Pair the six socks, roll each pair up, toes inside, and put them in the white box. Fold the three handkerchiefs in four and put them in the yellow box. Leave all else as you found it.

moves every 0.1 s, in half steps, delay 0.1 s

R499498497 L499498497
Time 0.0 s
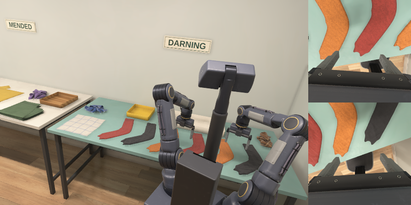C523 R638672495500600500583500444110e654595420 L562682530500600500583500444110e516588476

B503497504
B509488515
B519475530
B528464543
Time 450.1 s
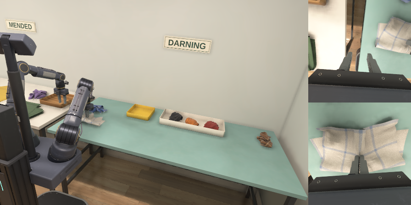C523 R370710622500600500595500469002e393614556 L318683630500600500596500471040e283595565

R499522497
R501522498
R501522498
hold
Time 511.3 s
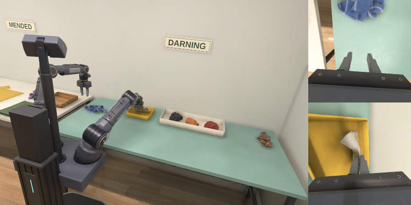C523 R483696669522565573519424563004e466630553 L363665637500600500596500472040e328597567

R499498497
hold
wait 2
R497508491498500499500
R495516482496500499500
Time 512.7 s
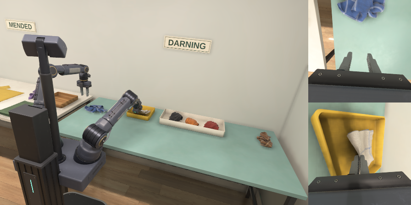C523 R481707662520572566521431569004e467629552 L363665637500600500596500472040e328597567

R495528490494500501500
R495524492
R499514494
hold
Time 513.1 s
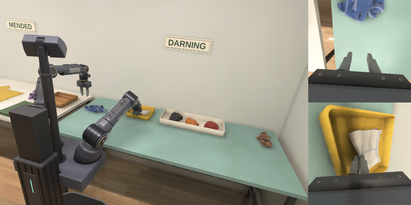C523 R481712660520574564521433571004e467631553 L363665637500600500596500472040e328597567

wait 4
R500498500
hold
hold
hold
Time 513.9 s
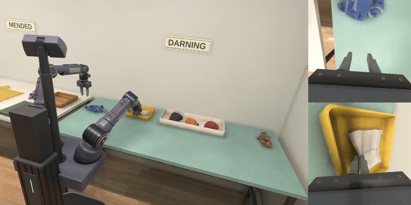C523 R481713660520574564521433571004e467632553 L363665637500600500596500472040e328597567

R501492503500500500528
R502488508
R504486512
R503488509
R502490504
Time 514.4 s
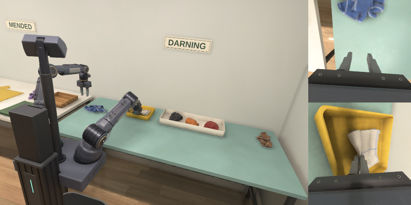C523 R481711662520574564521433571004e467633554 L363665637500600500596500472040e328597567

hold
hold
hold
hold
R497488491
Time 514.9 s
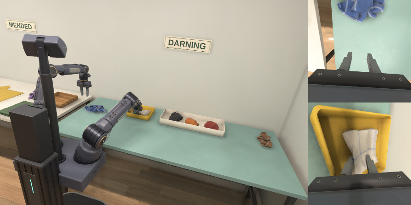C523 R482710663520574564521433571032e467633554 L363665637500600500596500472040e328597567

R494480484
R493474478
R493476478
R493474481
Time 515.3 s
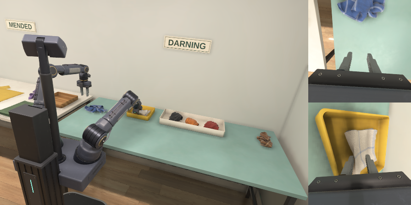C523 R481707660520574564521433571032e467629552 L363665637500600500596500472040e328597567

R493474481
R493472481
R495470482
R494470484
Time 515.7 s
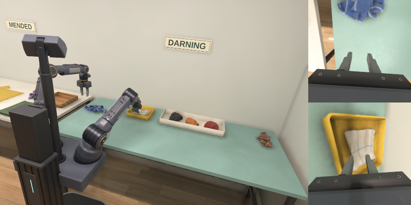C523 R480702657520574564521433571032e467624548 L363665637500600500596500472040e328597567

R494470487
R496470488
R498470489
R498468489
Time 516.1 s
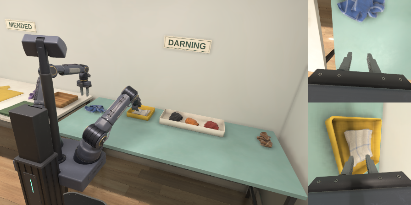C523 R479696654520574564521433571032e467619545 L363665637500600500596500472040e328597567

R497472491
R497480493
hold
hold
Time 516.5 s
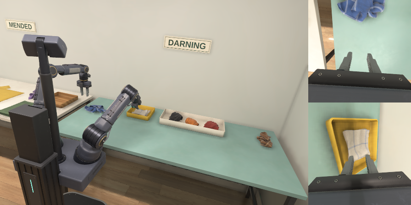C523 R478691653520574564521433571032e467616542 L363665637500600500596500472040e328597567

hold
R498494499 L499494497
R498484499e503490502 L499484497e502488504
R498466499e503474502 L499468497e502472504
R501452498e502460501 L498452499e502460504
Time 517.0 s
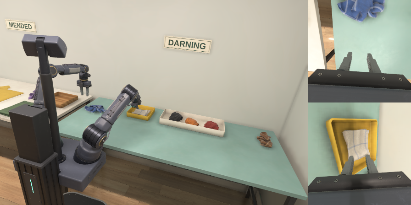C523 R478689653520574564521433571032e467615542 L363664637500600500596500472040e328596567

R499442497e501456498 L498442499e503458502
R499448497e500458500 L499448497e503460502
R499454497e501460503 L499456497e502460504
R498458499e501462503 L499460497e502460504
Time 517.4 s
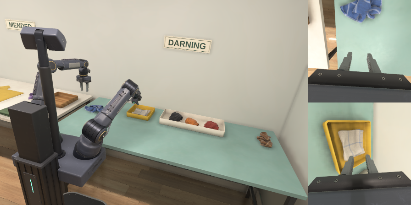C523 R479679653520574564521433571032e467606542 L363654637500600500596500472040e328587567

R498458499e501462503 L498458499e502460504
R498454499e501460503 L499456497e502458504
R499458497e501460503 L499458497e502460504
R499466497e499464504 L499466497e502462504
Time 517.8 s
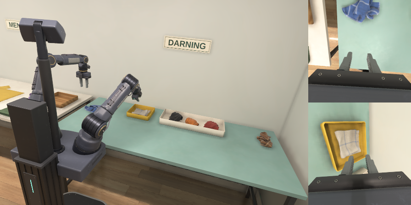C523 R478670653520574564521433571032e467597542 L364645637500600500596500472040e328578567

R499480497e500474507 L498480499e501472506
hold
hold
hold
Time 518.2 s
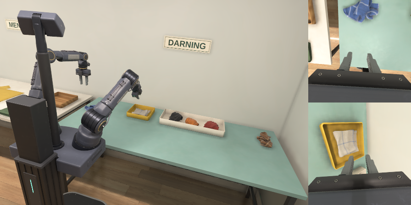C523 R478666653520574564521433571032e467591542 L363641637500600500596500472040e328572567

hold
hold
R498496499 B504500500
B514498500
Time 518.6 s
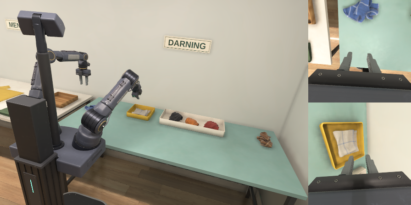C523 R479666653520574564521433571032e467591542 L363641637500600500596500472040e328572567

B527496500
B541494500
B550494499
B557493499
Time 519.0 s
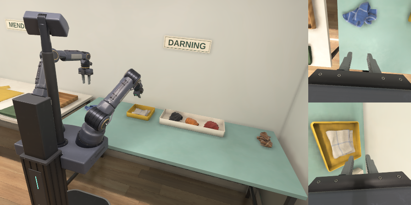C523 R482666662520574564521433571032e471592552 L368641646500600500596500472040e332573577

B558493499
B556493500
B551493500
B542494500
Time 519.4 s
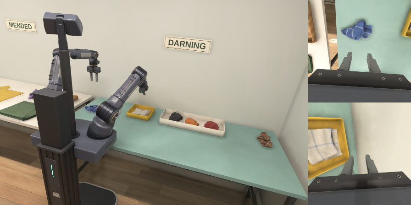C523 R493666684520574564522433571032e481592573 L378641669500600500596500471040e342572599

B530496500
B517498500
hold
hold
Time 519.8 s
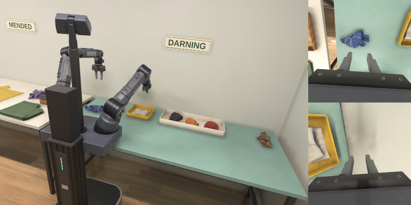C523 R499666696520574564522433571032e487591585 L384641681500600500596500471040e347572611

hold
hold
hold
hold
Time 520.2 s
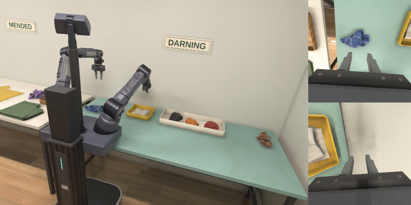C523 R498665696520574564521433571032e487591586 L383640681500600500596500471040e347572611

hold
R492520490488500504510
R486542481476500508500
R479556477470500509500
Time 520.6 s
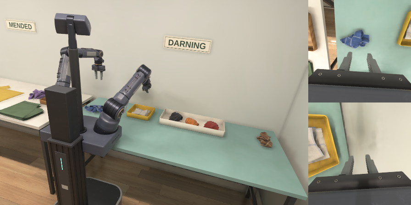C523 R498667696519576562522435573032e487592586 L383640681500600500596500471040e348572611

R479552477470500509500
R481548478470500509500
R483548479469500511500
R483548479469498511500
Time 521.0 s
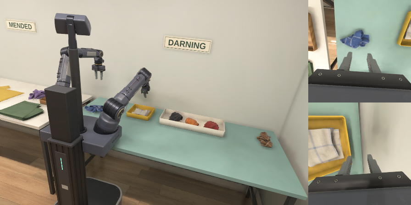C523 R494678691514589544526454585042e488599591 L383641681500600500596500471040e348572611

R483548479470498509500
R483548482473500509500
R482552484474500507500
R482552484477500506500
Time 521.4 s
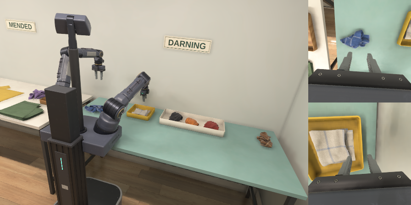C523 R491689688507597524528475593042e486609598 L383641681500600500596500471040e348572611

R484552485477500506500
R487552484476500508500
R487550487478500507500
R489532491486500503500
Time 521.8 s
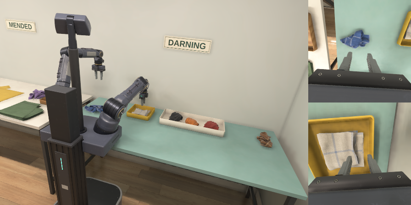C523 R488700685502600506528493596042e482621605 L383641681500600500596500471040e347572611

R494510494494500501500
hold
hold
R495508497500506500500
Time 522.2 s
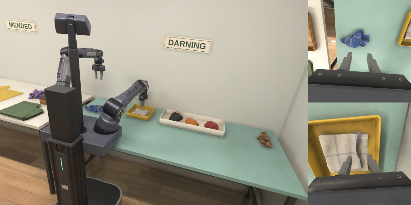C523 R487704684500600500528500596042e479626608 L383641681500600500596500471040e347572611

R491516496500510500500
R487520494500512500500
R489518495500514500500
R491520496500514500500
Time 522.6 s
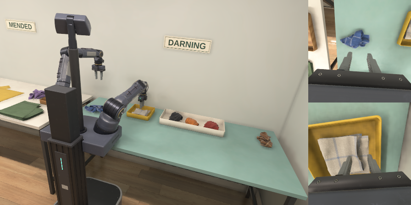C523 R485707683500600500534500594042e479627608 L383641681500600500596500471040e347572611

R492520497500514500500
R495520497500512500500
R497520498500510500500
R499522502
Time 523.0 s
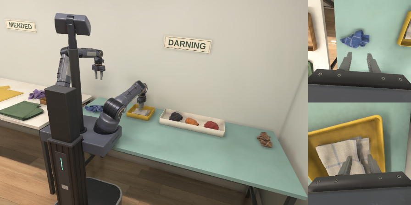C523 R484711683500600500543501590042e478629608 L383641681500600500596500471040e347572611

R502520504
hold
R501502498
hold
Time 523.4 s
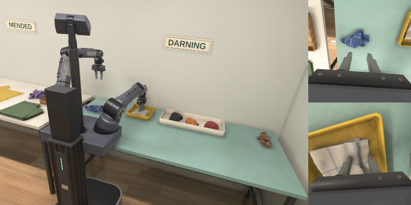C523 R484715684500600499545501589042e477633610 L383641681500600500596500471040e348572611

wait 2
R499500497
R499502497
R499504497
R499504497
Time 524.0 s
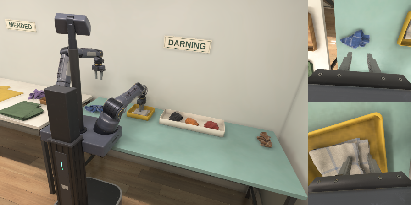C523 R484716684500600499545501589042e477633610 L383641681500600500596500471040e347572611

R499506497
hold
hold
hold
R498504496
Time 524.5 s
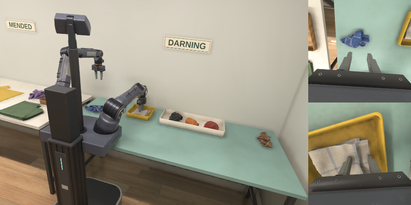C523 R484716684500600499545501589042e477634610 L383641681500600500596500471040e348572611

hold
R499504497
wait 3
R499504497497500501500
R498504496
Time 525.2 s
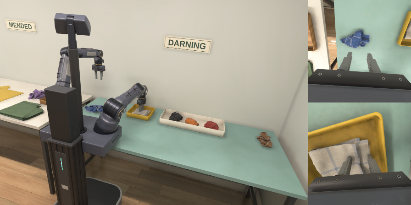C523 R484716684500600499545501589042e477634610 L383641681500600500596500471040e348572611

R498504496497500501500
hold
hold
hold
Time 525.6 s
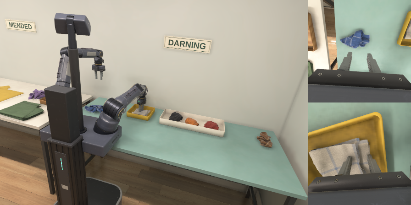C523 R484716684499600498545502589042e475636610 L383641681500600500596500471040e348572611

R499504497500500500497
R498504499
R500504500
R500504500499498502497
R500504500
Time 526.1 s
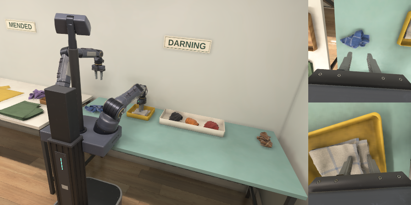C523 R484716685499600498545502589038e475636611 L383641681500600500596500471040e348572611

R500504500500500500497
R500504500
R500504500500500500497
R500504500
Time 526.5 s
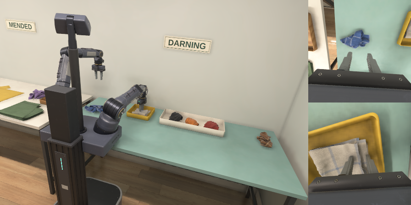C523 R485716686499600498545502589033e474638611 L383641681500600500596500471040e348572611

R500504500500500500497
R500504500
R500504500500500500497
R500504500
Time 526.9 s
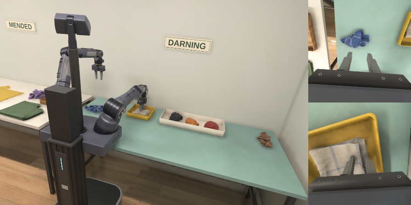C523 R485716686499600498545502589027e472640612 L383641681500600500596500471040e348572611

R502504501499500502497
hold
R497504498500500500497
R498504496
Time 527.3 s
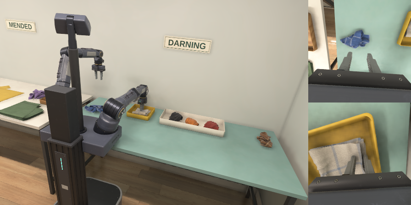C523 R485716687498600497545503589021e468646613 L383641681500600500596500471040e348572611

R499504494500498500497
hold
R499504494500500500500
hold
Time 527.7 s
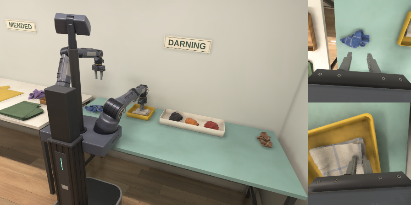C523 R485716687499600498545503589016e468647613 L383641681500600500596500471040e348572611

hold
R499482494
R497466493
R499454494
R497454493
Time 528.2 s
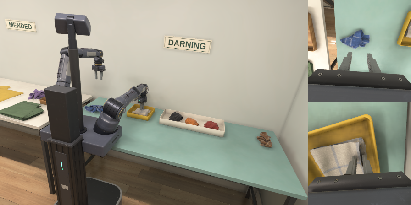C523 R485713687499600498545503589015e470642613 L383641681500600500596500471040e348572611

R495454490501500498500
R492456483503500499500
R492458476503500499500
R490460472
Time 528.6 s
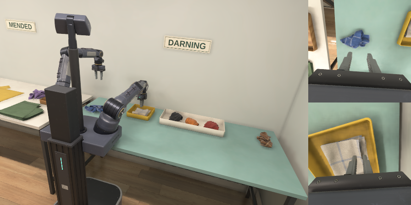C523 R485704686500600498545502589015e475630610 L383641681500600500596500471040e347572611

R488464471501500498500
R488464468
R488464468503502499500
R489464469502506501500
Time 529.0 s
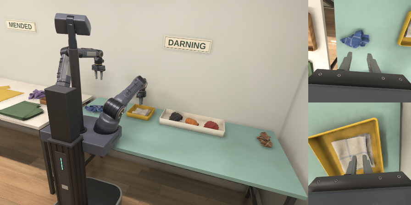C523 R482697680500600499545500589015e480616605 L383641681500600500596500471040e347572611

R489466466500508500500
R489468466500508500500
R488470463500508500500
R491474466499508502500
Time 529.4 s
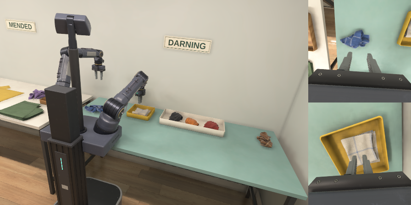C523 R480690674501600501549499587015e483606599 L383641681500600500596500471040e348572611

R494482477
hold
hold
hold
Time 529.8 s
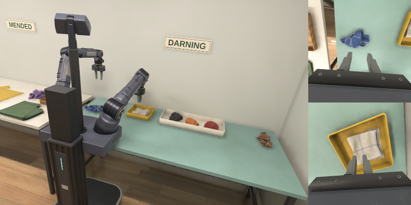C523 R479686669500600500552500585015e484601595 L383641681500600500596500471040e348572611

hold
R485498497500498500509 L475500498497488493515
R472500496501496498500 L452500497494476487500
R462498496501494498500 L440500497494470484500
